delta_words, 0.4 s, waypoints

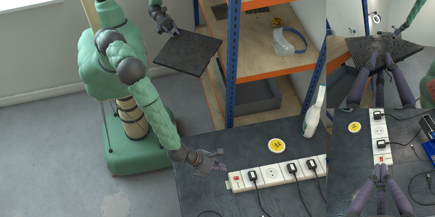R 81 1332 658, 71 70 4, 40 -36 -84, 2. L -89 1218 1347, 43 -3 -90, -79 -48 -37, 24. Camera 1474, -10 80 59, 99 12 0

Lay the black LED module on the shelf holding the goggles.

R right 0 close 2 L right 39 up 12 away 53 tipnear 1 ccw 14 close 24
